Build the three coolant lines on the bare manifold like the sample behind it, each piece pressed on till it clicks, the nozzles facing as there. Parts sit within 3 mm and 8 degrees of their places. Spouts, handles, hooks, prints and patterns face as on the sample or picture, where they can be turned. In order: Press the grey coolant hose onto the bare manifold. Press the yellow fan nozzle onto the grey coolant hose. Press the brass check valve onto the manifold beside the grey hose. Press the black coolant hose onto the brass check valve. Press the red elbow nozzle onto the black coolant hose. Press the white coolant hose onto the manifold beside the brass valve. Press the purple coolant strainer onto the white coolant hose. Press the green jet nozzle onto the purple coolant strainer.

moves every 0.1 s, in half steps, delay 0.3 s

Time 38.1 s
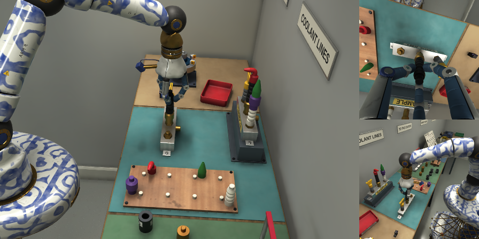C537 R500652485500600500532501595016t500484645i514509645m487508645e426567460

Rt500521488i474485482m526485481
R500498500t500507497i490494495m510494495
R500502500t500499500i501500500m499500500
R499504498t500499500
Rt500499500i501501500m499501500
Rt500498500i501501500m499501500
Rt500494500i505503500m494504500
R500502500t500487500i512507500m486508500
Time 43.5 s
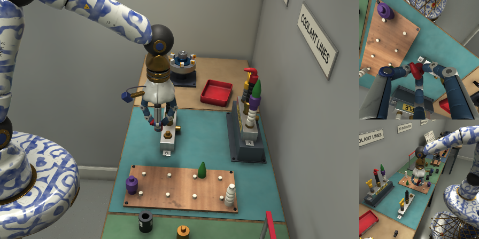C537 R493649458500600500512500599018t500483645i514508644m485509645e418556445

R518446578500564500500
R518454574500560500500
R513470558502548499500e511528539
R507484537502532499500
R504496519
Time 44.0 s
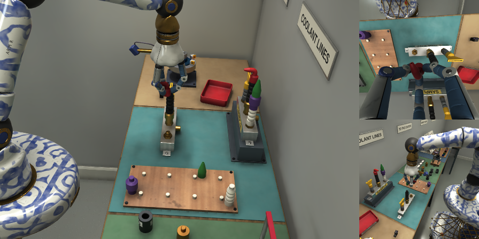C537 R498632480500600499570501572018t500483645i514508644m485509645e421562456

R504504505501504502500
R500506500
hold
R500500500502500499500
hold
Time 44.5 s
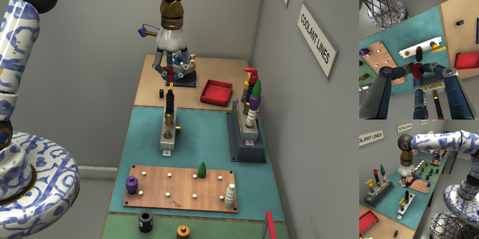C537 R499631485500600500579501561018t500483645i514508644m485509645e423566459

hold
R500516500t500519490i478487485m523486484
R500530500498500501500t500525485i471483478m530482477
R500532500t500525484i470482476m530482475
R500528500t500525484
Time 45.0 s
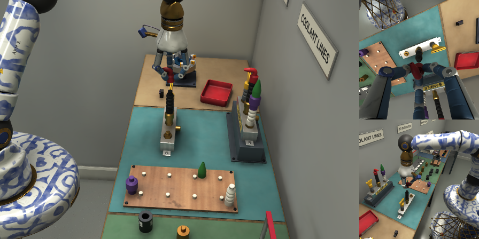C537 R499631485500600500579500561018t500483645i514508644m485509645e422565459

R500524500m530482475
R500518500
R500516500
R499516498
R500520500
